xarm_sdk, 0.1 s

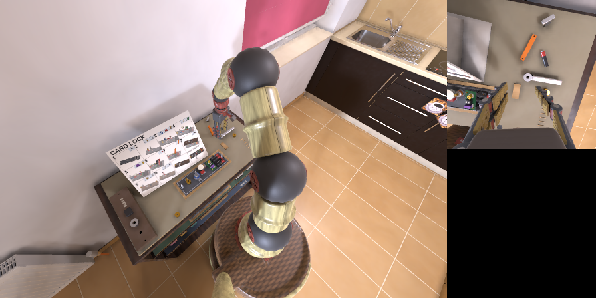R 592 -142 114, -1 0 -100, 41 -91 -1, 66. Base. Camera 39 156 905, 47 -26 -84, -49 -87 0
arm.set_servo_cartesian([592.1, -141.7, 114.1, -179.7, 0.3, 24.5])
arm.set_gripper_position(428)
base.move(0.0, 0.0, 0.0)

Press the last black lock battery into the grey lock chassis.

arm.set_servo_cartesian([604.4, -146.9, 111.6, -179.6, 0.4, 34.9])
